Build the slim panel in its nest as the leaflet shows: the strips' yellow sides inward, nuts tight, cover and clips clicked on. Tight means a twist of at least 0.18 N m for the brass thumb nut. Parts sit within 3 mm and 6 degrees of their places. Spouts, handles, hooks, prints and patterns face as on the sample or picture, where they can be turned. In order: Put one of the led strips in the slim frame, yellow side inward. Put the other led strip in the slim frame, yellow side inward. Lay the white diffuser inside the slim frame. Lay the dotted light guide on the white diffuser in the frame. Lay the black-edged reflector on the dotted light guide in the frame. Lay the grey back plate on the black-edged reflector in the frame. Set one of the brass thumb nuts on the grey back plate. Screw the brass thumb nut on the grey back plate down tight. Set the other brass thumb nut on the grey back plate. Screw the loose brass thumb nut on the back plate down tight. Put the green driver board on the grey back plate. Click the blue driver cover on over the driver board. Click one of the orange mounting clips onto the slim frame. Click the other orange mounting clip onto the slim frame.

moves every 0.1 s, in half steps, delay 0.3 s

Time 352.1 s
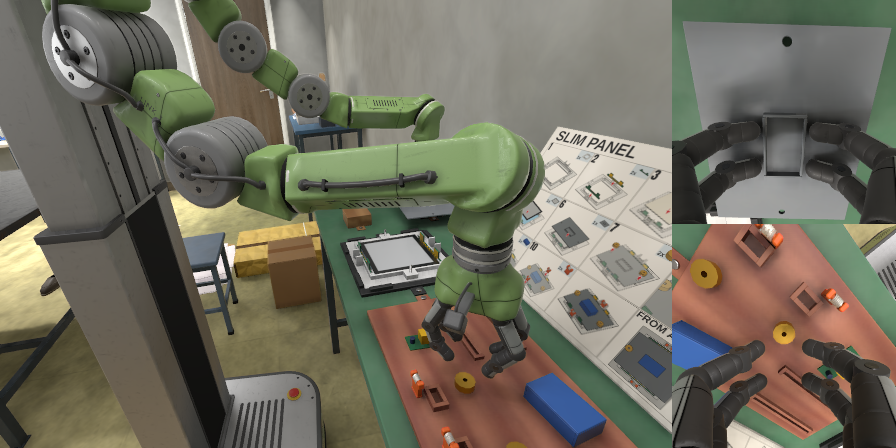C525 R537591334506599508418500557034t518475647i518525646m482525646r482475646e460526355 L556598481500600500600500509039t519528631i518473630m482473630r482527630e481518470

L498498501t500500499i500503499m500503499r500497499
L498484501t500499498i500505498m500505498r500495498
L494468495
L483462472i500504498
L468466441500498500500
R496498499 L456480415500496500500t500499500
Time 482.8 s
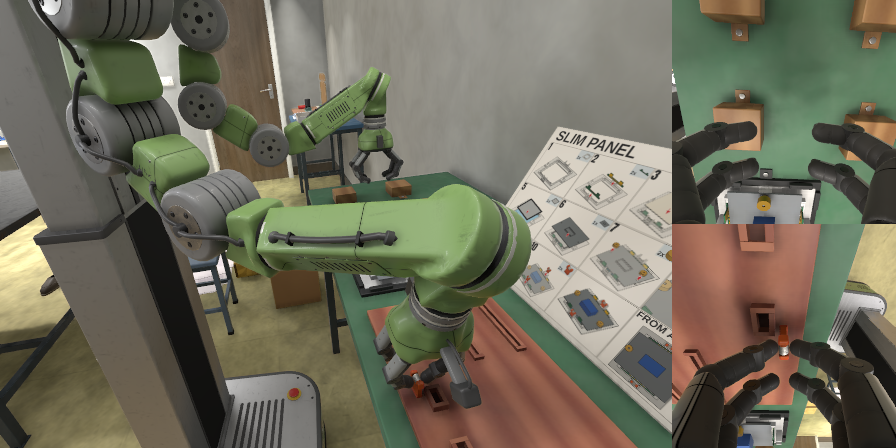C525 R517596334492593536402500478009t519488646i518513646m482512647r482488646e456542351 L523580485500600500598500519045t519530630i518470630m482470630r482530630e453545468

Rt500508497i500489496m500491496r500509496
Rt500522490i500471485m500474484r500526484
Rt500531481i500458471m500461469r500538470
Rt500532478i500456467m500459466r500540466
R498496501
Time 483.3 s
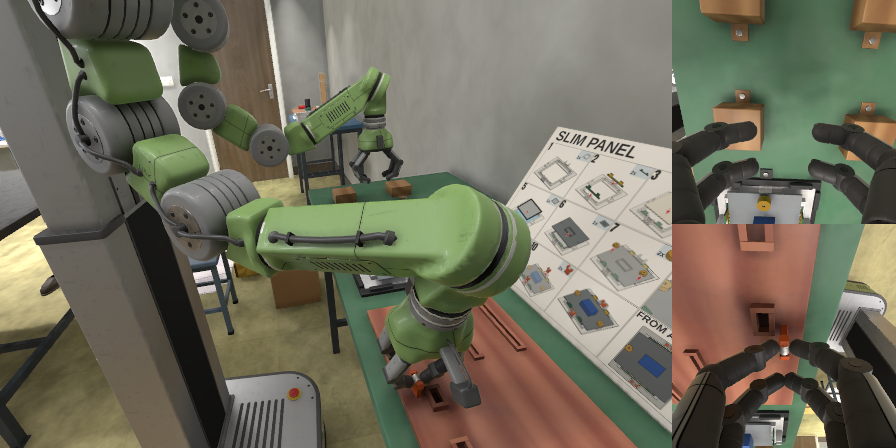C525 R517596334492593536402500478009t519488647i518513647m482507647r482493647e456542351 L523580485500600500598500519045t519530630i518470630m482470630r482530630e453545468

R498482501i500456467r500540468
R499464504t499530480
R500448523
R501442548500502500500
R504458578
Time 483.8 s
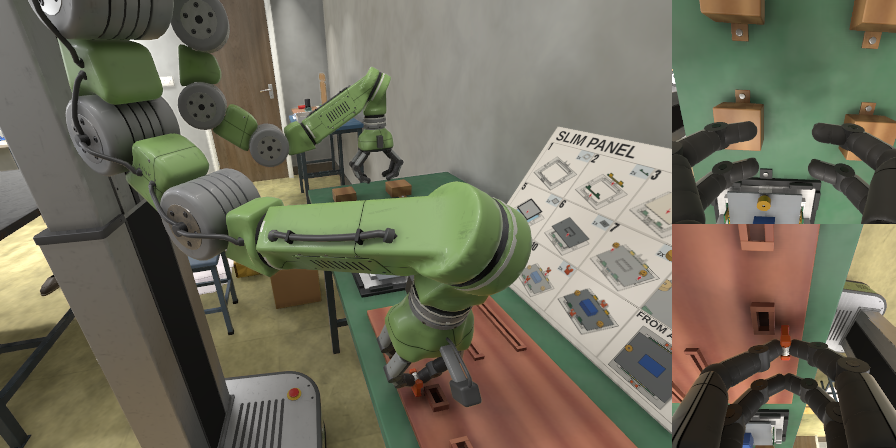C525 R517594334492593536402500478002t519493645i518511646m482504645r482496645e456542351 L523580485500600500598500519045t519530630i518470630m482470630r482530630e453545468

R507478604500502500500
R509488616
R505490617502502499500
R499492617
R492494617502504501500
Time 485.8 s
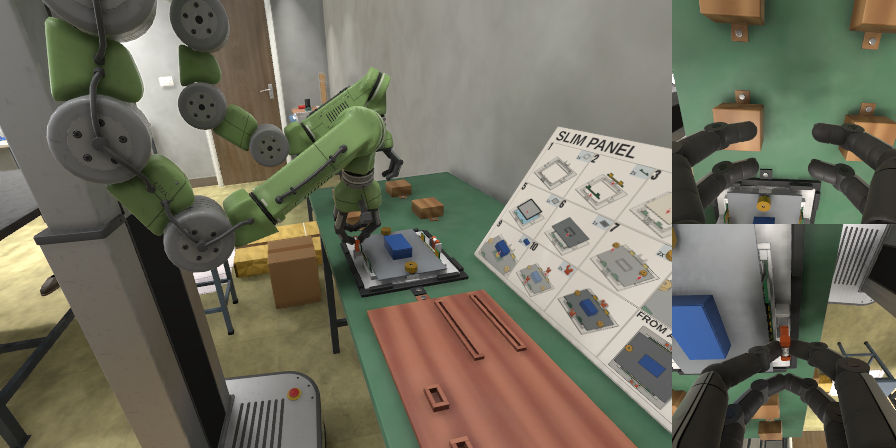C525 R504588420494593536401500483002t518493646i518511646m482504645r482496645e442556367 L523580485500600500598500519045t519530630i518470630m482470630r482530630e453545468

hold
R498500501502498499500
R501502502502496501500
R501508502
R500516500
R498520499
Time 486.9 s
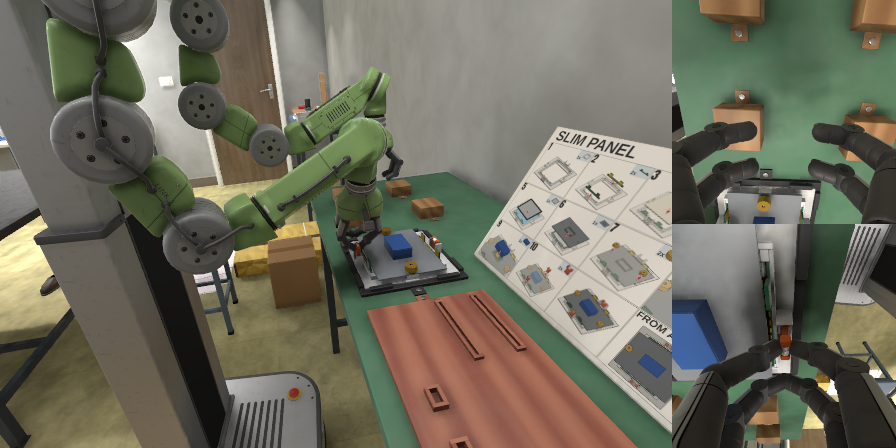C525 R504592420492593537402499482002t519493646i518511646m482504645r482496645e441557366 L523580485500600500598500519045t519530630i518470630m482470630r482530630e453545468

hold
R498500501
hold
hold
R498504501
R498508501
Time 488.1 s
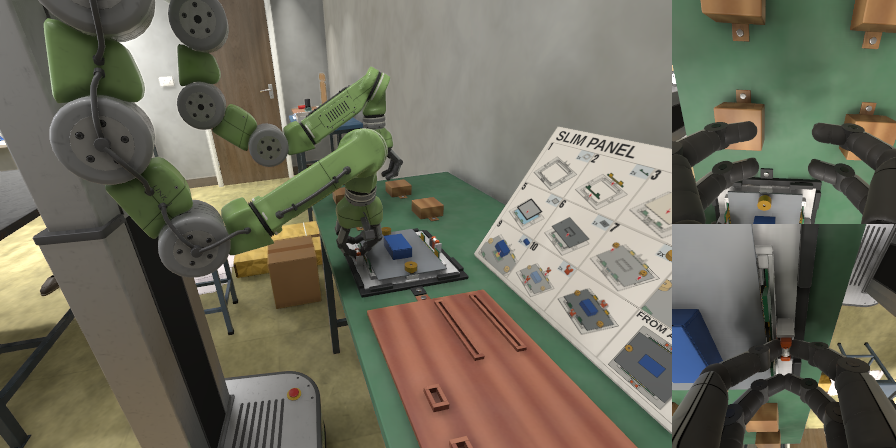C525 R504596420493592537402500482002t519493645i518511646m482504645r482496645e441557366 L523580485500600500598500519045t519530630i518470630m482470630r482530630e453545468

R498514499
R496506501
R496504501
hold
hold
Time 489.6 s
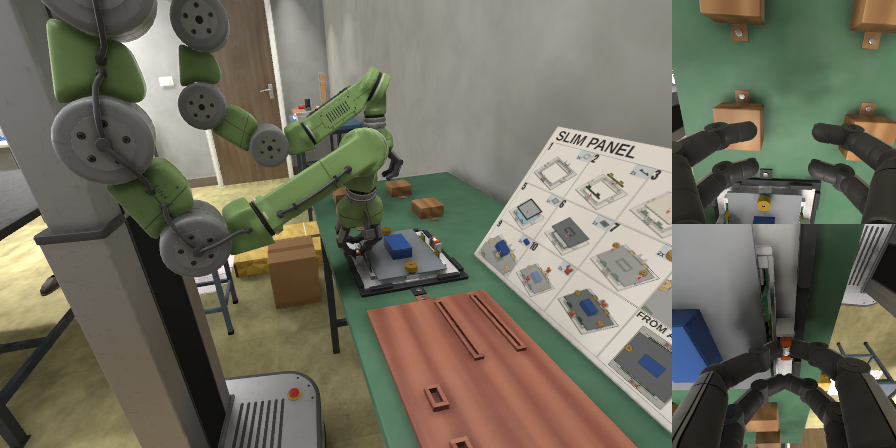C525 R504595420493592537402499482003t519493645i518511646m482505645r482495645e441557366 L523580485500600500598500519045t519530630i518470630m482470630r482530630e453545468

Rt500499499i500501499m500501499r500499499
R498498501t500498499i500502499m500502499r500498499
R498482501t500493500i500506500m500508500r500492500
R498464501498500501500t500492501m500508501r500492501
R498450499493500498500t500496501i500503501m500507501r500493501
R498444499487500498500i500499501r500496501
R503438497480500495500
R511434495474500495500i500498500
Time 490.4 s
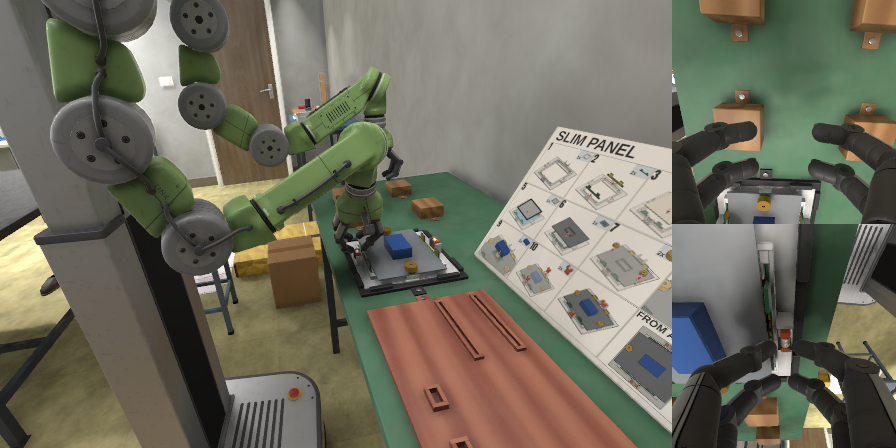C525 R504592420492593537402499482018t519484646i518518646m482513646r482487645e442557366 L523580485500600500598500519045t519530630i518470630m482470630r482530630e453545468

R518436491472500496500
R533448478469500494500t500499500
R544460464469500494500
R540474465476500495500e520440513 Le500502500
R530486475484500496500
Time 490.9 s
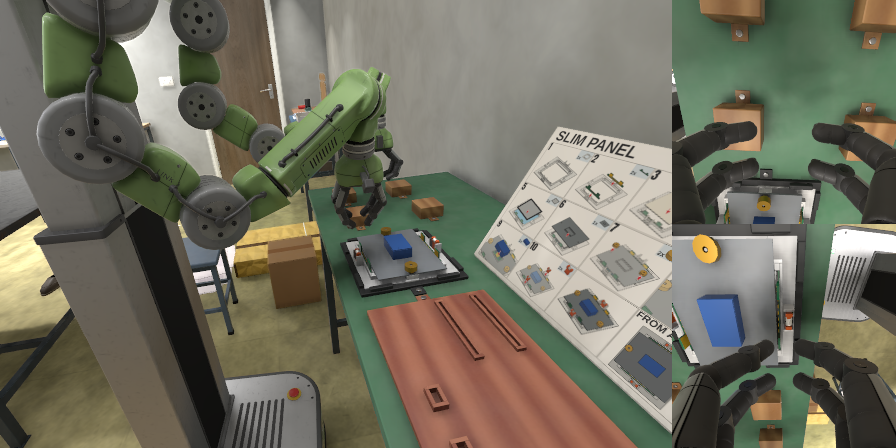C525 R506578419496598521402500482018t519484646i518517647m482516646r482484646e448547371 L523580485500600500598500519045t519530630i518470630m482470630r482530630e453545468

R515492487493500496500
hold
hold
R498500499500500500500
hold
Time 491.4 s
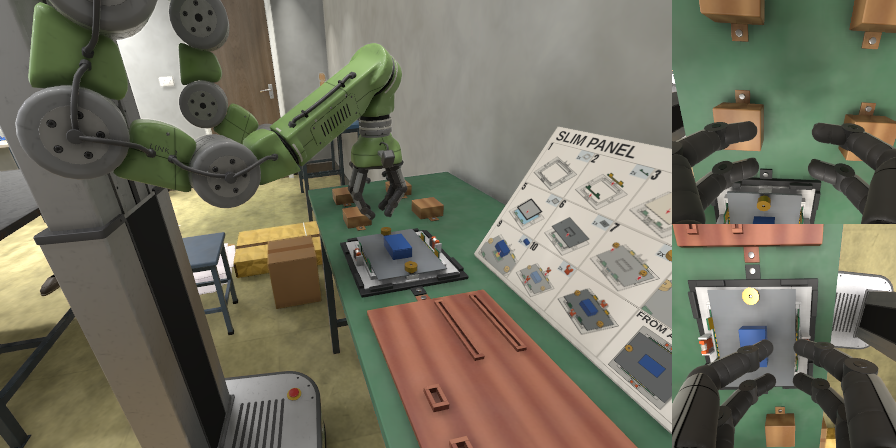C525 R515570411500600500402500482018t519483646i518517647m482516646r482484646e453534374 L523580485500600500598500519045t519530630i518470630m482470630r482530630e453545468

hold
hold
hold
hold
hold
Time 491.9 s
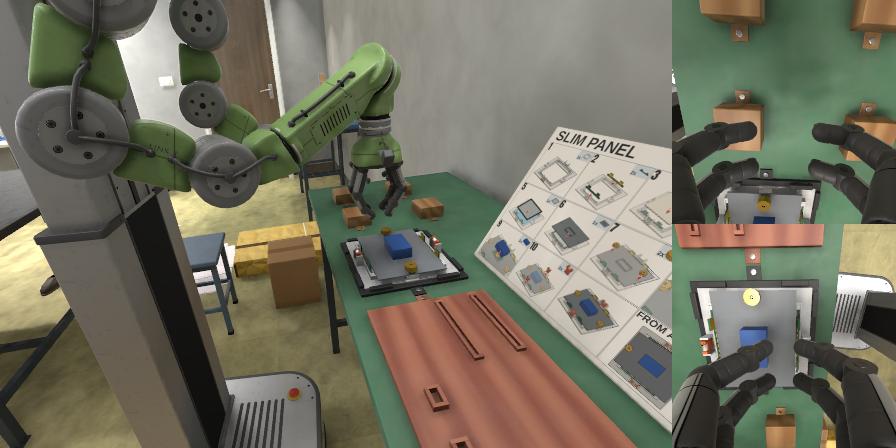C525 R515570411500600500402500482018t519483646i518517647m482516646r482484646e453535374 L523580485500600500598500519045t519530630i518470630m482470630r482530630e453545468

hold
hold
hold
hold
hold
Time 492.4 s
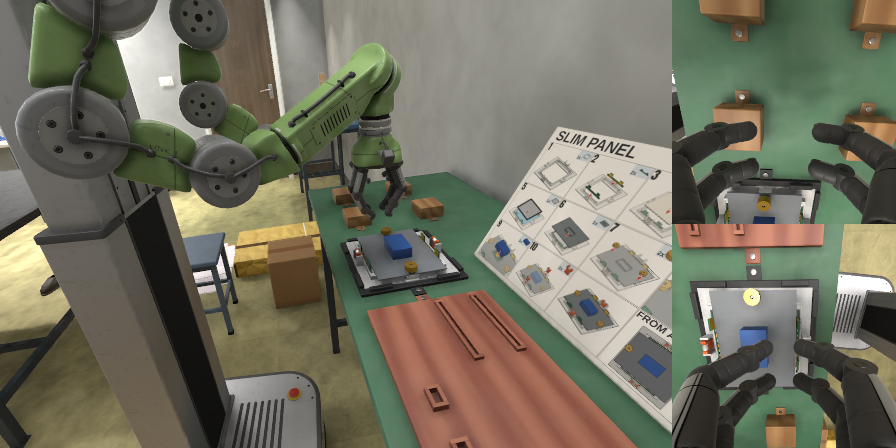C525 R515570411500600500402500482018t519483646i518517647m482516646r482484646e453535374 L523580485500600500598500519045t519530630i518470630m482470630r482530630e453545468

done
